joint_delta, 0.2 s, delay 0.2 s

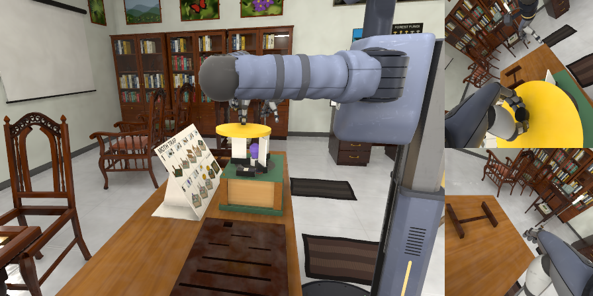R joints 114 87 -123 133 -132 86 -78, 420 -414 241, 4 3 -100, 62 -78 0, 96, tips 14 -27 114, 21 121 115, 4 122 115, -12 122 112, -28 115 94. L joints 91 30 -84 114 82 -61 18, 443 -34 316, 0 1 -100, -37 93 1, 22, tips 16 -27 125, 24 -64 126, 7 -64 125, -10 -43 56, -22 -42 51. Torso joints 739. Base. Camera 167 881 501, 35 -89 -30, -93 -36 -2

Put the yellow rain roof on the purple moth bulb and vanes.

R500500500501500500501500t502499500i500500500m500500501l499503497 L489411492459533521415485t503482495i498511497m499507497r500500500l500500500
